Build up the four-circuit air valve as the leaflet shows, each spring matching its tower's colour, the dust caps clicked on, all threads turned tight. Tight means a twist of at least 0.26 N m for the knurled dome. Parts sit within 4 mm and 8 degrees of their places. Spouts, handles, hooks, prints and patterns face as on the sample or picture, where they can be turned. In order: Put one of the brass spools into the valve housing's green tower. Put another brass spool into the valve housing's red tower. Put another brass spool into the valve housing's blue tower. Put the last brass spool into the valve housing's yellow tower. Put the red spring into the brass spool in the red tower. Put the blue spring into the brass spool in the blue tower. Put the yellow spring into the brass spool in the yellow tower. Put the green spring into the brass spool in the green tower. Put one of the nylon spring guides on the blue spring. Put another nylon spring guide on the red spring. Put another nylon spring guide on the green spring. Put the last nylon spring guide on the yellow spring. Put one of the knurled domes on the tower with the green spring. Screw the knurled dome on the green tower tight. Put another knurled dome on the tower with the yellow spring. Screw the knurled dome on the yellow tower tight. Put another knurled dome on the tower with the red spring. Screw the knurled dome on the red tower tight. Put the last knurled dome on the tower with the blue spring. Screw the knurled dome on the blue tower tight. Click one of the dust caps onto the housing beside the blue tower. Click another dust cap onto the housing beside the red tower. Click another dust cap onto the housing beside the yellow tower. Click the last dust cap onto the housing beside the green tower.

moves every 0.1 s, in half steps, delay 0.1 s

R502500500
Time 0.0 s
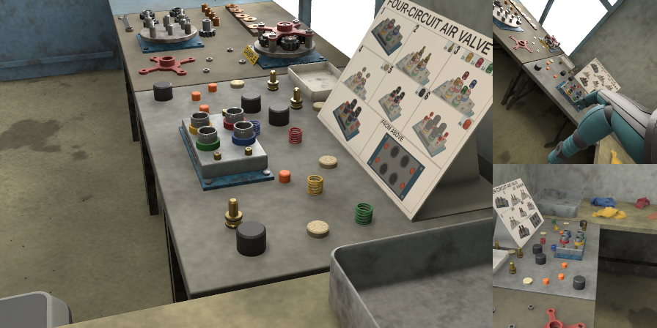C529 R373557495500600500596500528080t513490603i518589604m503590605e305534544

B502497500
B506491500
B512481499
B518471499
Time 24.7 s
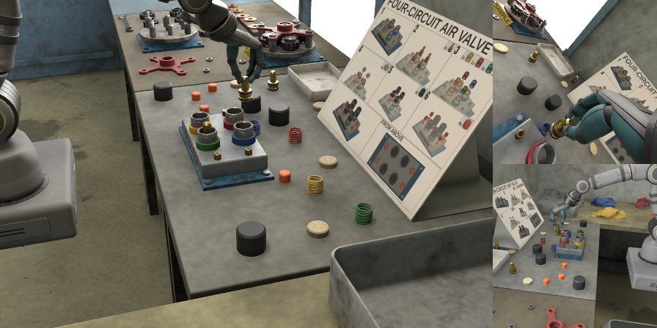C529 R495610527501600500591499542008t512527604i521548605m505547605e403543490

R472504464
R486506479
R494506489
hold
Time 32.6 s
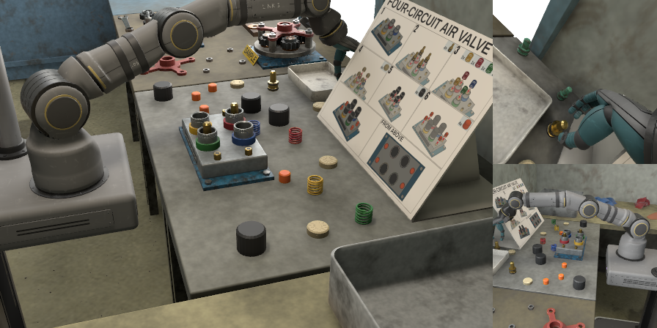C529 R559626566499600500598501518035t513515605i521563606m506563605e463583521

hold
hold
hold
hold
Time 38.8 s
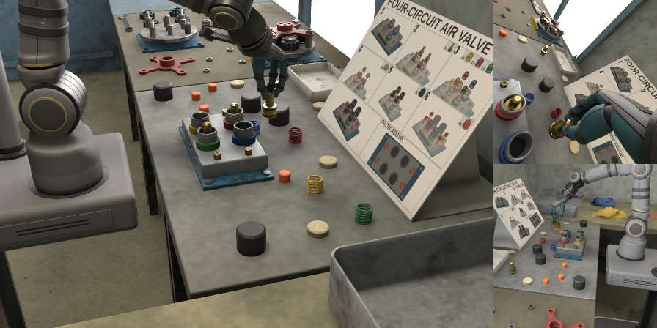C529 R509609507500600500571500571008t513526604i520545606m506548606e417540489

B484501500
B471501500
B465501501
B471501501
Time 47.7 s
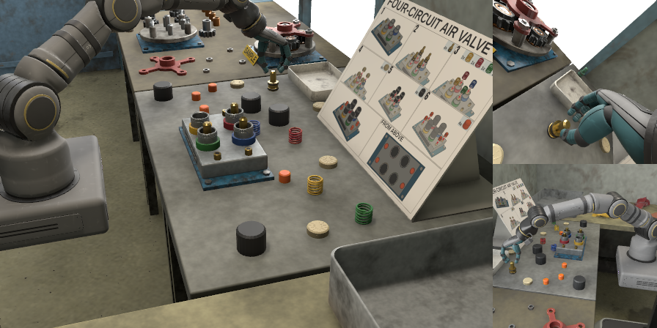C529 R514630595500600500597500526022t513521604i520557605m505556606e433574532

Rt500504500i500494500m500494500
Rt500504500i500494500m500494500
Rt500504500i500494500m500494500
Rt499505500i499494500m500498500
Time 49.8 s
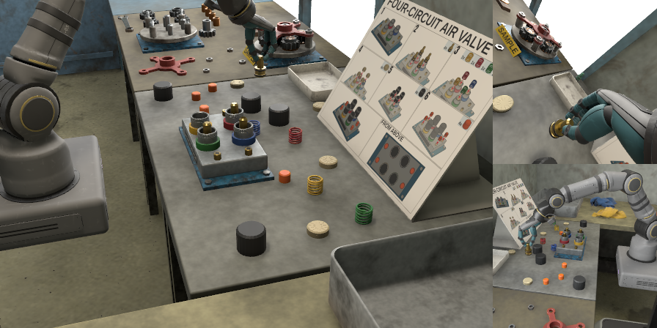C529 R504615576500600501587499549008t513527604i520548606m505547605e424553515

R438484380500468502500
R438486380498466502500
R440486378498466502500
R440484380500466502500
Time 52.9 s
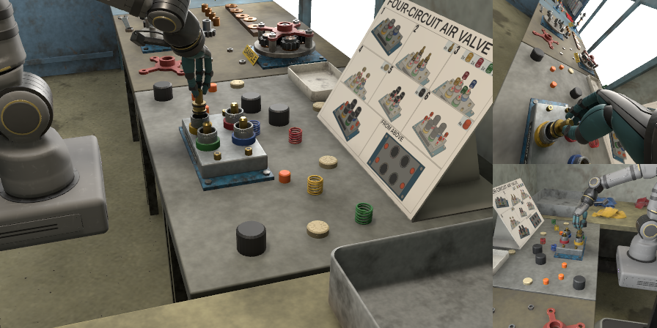C529 R473612517499600500542500591008t513527604i520548606m505547606e392540483

R502512500
R502512498
R502514498
R502514500
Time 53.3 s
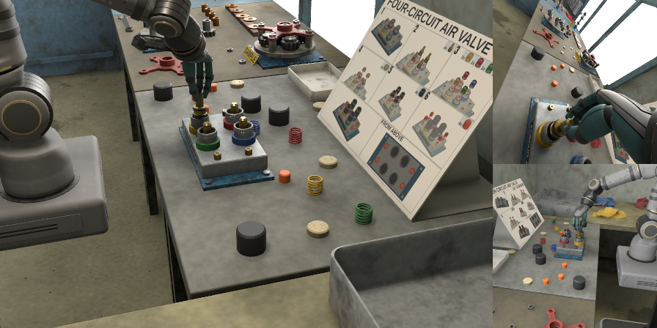C529 R474614517499600500542500591008t513527604i520548606m505547606e393540483

R500514500
R500516500
R500516500
R502518500
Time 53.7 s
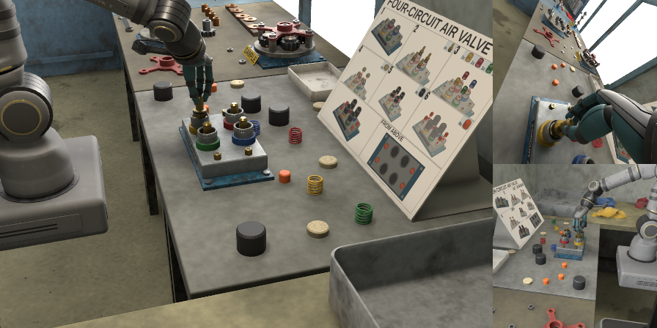C529 R474616517500600500542500591008t513527604i520548606m505547606e394540484

R502518498
R502518498
R502518500
R502518500500500500500
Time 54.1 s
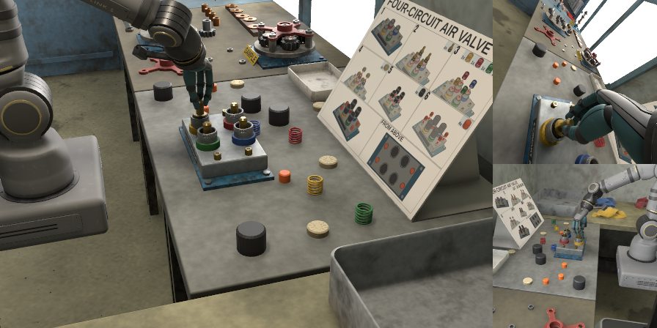C529 R474618517500600500542500591008t513527604i520548606m505547605e395540484

R502518500
R502518500
R502518500
R502518500
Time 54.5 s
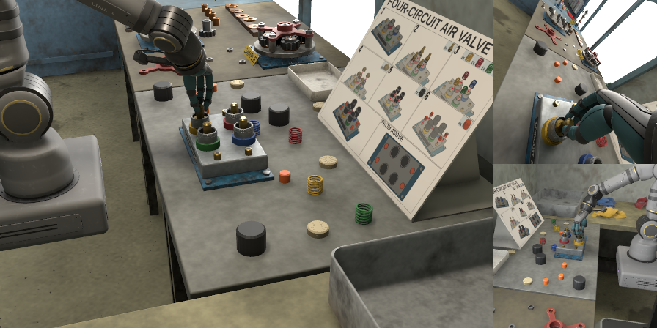C529 R474620517500600500542500591008t513527604i520548606m505547605e396540484

hold
hold
R502500500
hold
hold
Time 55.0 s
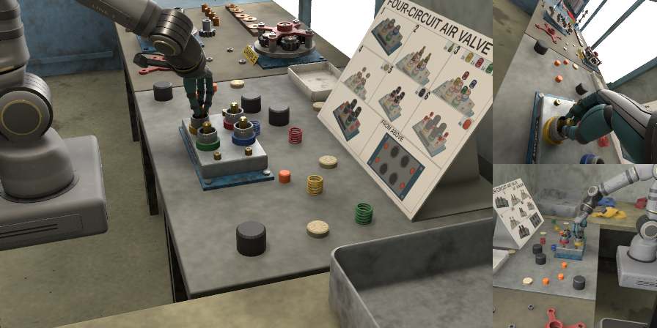C529 R474621517500600500542500591008t513527604i520548606m505547605e396540484

hold
hold
hold
R502500500
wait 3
R502500500500498500500t500512497i499494498m500494498
R502502500500496500500t500505499i500497499m500497499
Rt500500499i500501500m500500499
Rt500499500m500501500
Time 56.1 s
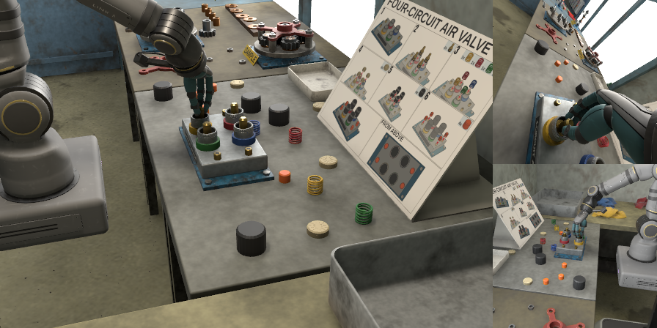C529 R474621517500600500541500591009t513526605i520548606m506547606e396540484

Rt500499500i499502500m500502500
Rt500498500i500502500m500503500
Rt500497500i500504500m500505500
Rt500494500i500508500m500509500
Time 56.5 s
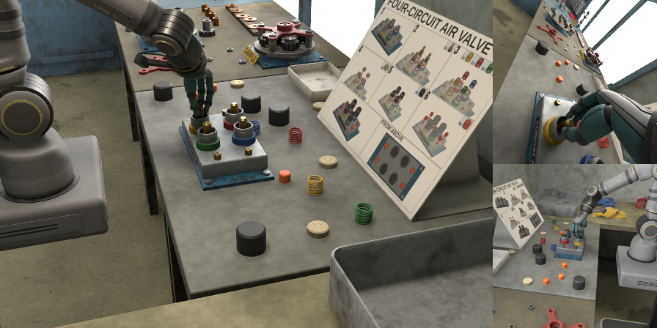C529 R474622517500600500540500592014t513523604i520551606m505550605e397540484

R500496498t500496500i500506500m500506500
R500490498t500493500i500509500m500509500
R502480498t500489500i500512500m500512500
R508470500t500489500i500512500m500512500
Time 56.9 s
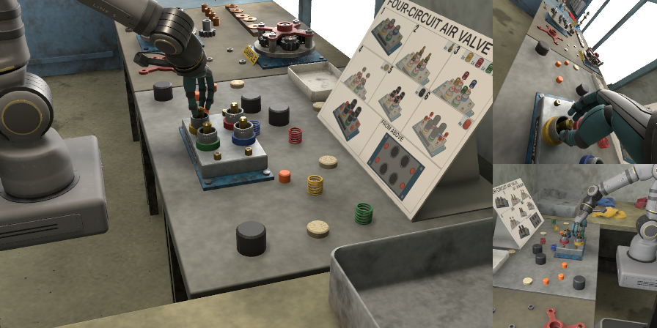C529 R473621517500600500540500592030t513517604i520560606m505560606e396540484

R522466500500506500500t500494500
R544470502500518500500
R569480503500536500500
R591492505500554500500
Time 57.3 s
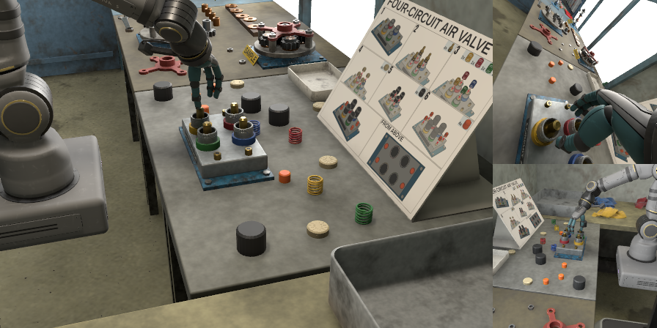C529 R478615517500600500546500589048t513509605i520570606m506570606e396540484

R604500508500568500500
R613508508500576500500
R617514508500580498500
R619520509500582498500
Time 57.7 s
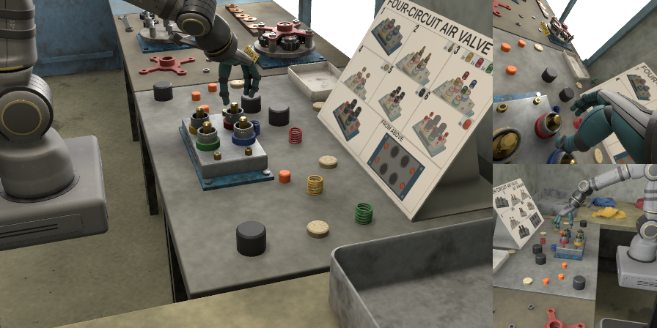C529 R495616518499600500576501565048t513509605i520570606m506570606e404540487

R614528510501582496500
R606536510500580498500
R592544508498580498500
R572550506498580498500
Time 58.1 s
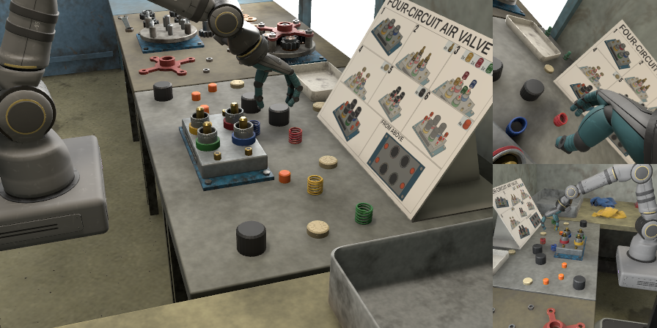C529 R514621520498600501597502523048t513509605i520570606m506570606e417543494

R550550504499574496500
R530542502499562496500
R514530501499546496500
R506518499498526498500
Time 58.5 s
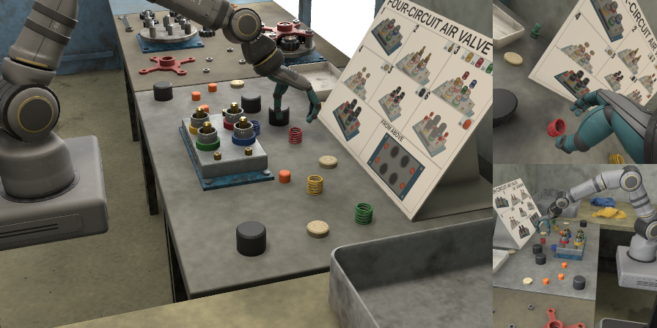C529 R522629521499600501598501482048t513509605i520570606m506570606e425550507

R502510500
hold
hold
R500500498
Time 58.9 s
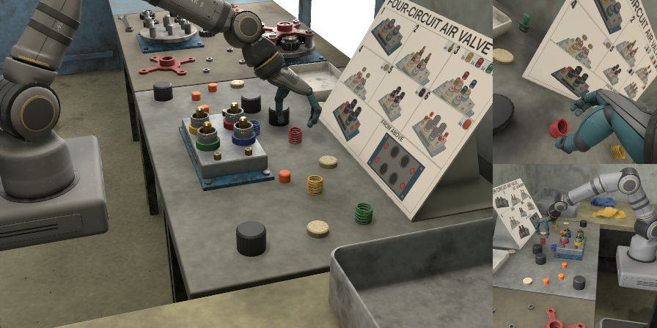C529 R522631521500600500597500475048t513509605i520570606m506570606e426552512

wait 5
R500500498
hold
hold
R500508498t500506500i500496500m500495500
R500518498
R500528498i500495500m500495500
R500528498t500504500i500495500m500494500
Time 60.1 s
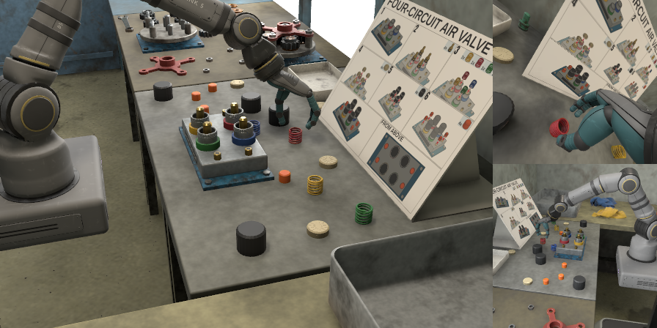C529 R522632521500600500597500475041t513512605i520567606m505566606e426552512

R500524498t500504500i500494500m500494500
R500516500t500504500i500494500m500494500
Rt499504500i500494500m500494500
Rt499504500i500494500m500494500
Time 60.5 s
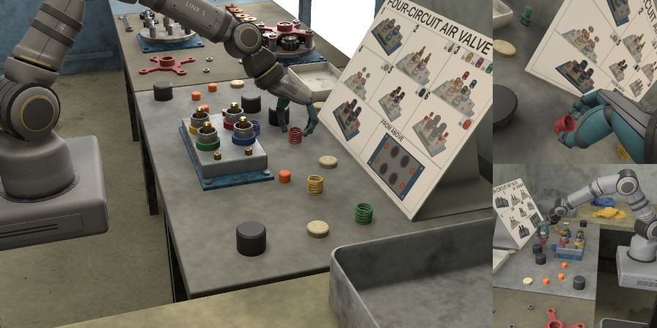C529 R522636521500600500597500475030t513517605i520561606m505559606e427554513

R500500498t500504500i500494500m500494500
Rt500500499i500493500m500499500
Rt500504499i500498499m500498499
Rt501509498i499498498m500497498
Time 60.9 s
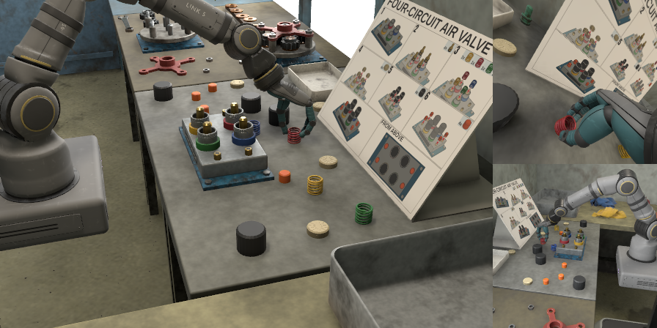C529 R522637521500600500597500475024t513518605i520555606m506555606e427554513

Rt501511498m500496498
Ri499497499
Rt501508499
Ri500495500
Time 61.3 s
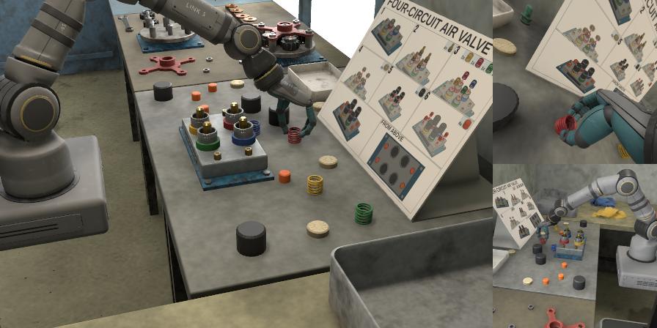C529 R522637521500600500597500475023t513520604i520556605m506555605e427554513

R500496498t500509498i500495499
R500490498
R500474500500494500500
R498456500500484500500
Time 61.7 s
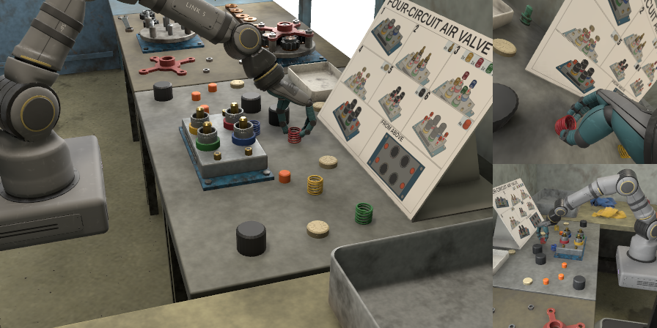C529 R522636520500600500597500475022t513520604i520555605m506555605e427554513

R488436500500466500500
R472418499500450500500
R449410498500438500500
R427412500500432500500t501510498
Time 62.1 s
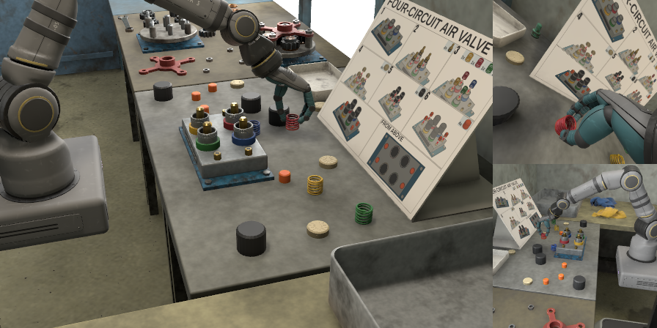C529 R520627521500600500600500491022t512520604i521555605m506555605e424549506

R408426501500428500500t501511498i499495499m499495498
R398442503500428500500
R398460501500428502500i499494498
R406474502500428502500
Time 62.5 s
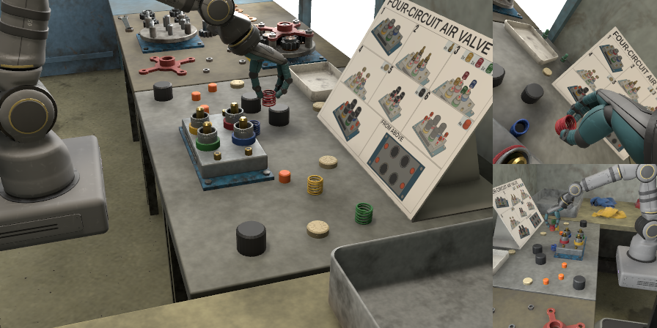C529 R506614521501600499595500531022t513520604i520555606m505554605e411541492

R424488502502434502500
R447502502502446502500
R467510502502462502500
R484512501t501510498i499496499
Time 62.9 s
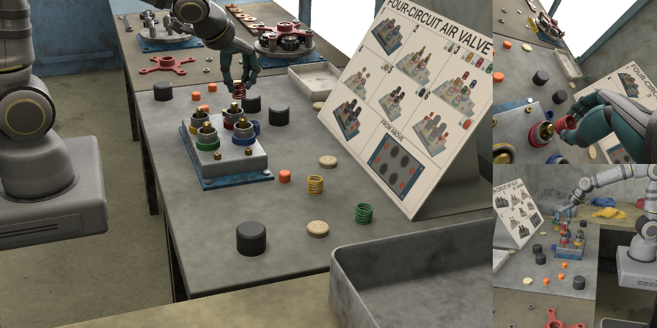C529 R493611521501600499577500564022t513520604i520555605m505554605e401540487

Rt501508498m501497499
hold
hold
hold
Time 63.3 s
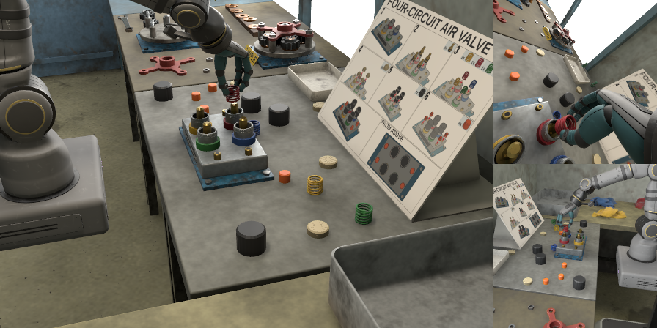C529 R490612521500600500571500571022t513520604i520555605m506554605e401540486

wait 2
R502502500
R506504501
R506508501
R506510501
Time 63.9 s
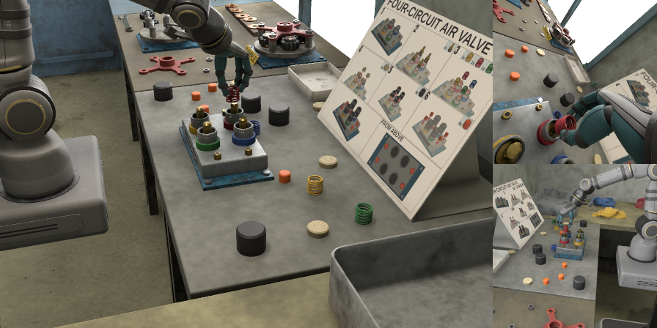C529 R490613521500600500571500571022t513520604i520555605m506554605e402540487

R502512500
R502514498
R500514498
R500512498
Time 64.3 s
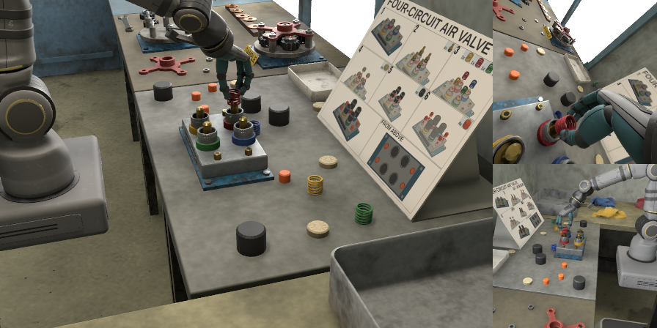C529 R491615522500600500571500571022t513520604i520555605m506554605e403540487

R500512500500508500500
R502512500500524500500
R502512500500538500500
R502510498500546500500
